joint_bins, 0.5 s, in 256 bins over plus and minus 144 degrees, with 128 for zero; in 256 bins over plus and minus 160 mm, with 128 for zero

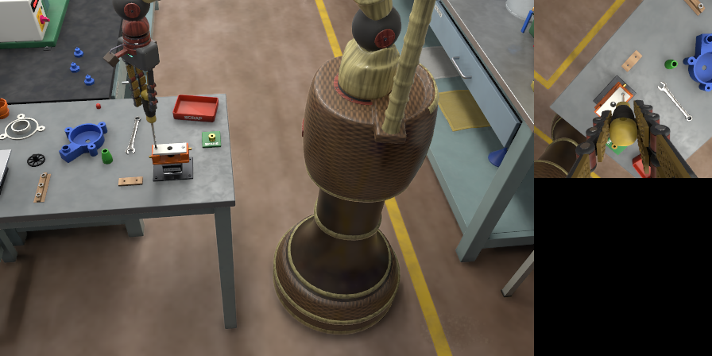R joints -18 19 24 84 0 51 141, 625 200 1125, 3 1 -100, 84 -54 2, 31. Torso joints 338. Base. Camera 232 1213 1974, 5 -67 -74, -100 -9 2

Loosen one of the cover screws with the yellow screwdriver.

128 128 128 128 128 129 77 1 128 128 128 128
